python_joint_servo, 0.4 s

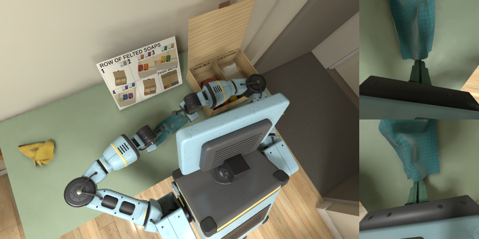R joints 128 26 -95 110 95 -86 -12, 448 -71 874, -1 0 -100, 100 10 -1, 2. L joints 139 47 -108 128 -84 79 167, 407 187 877, 1 0 -100, -100 3 -1, 2. Torso joints 342. Base. Camera 225 214 1868, 22 -23 -95, -48 -87 10
right.servo_j([2.228, 0.455, -1.663, 1.920, 1.653, -1.500, -0.208])
right.gripper.move(0.002)
left.servo_j([2.427, 0.823, -1.877, 2.234, -1.469, 1.384, 2.908])
left.gripper.move(0.002)
torso.move(0.342)
base.move(0.000, 0.000, 0.000)

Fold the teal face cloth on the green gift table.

right.servo_j([2.269, 0.456, -1.629, 1.964, 1.683, -1.532, -0.151])
right.gripper.move(0.004)
left.servo_j([2.519, 0.898, -1.758, 2.276, -1.338, 1.433, 2.834])
left.gripper.move(0.004)
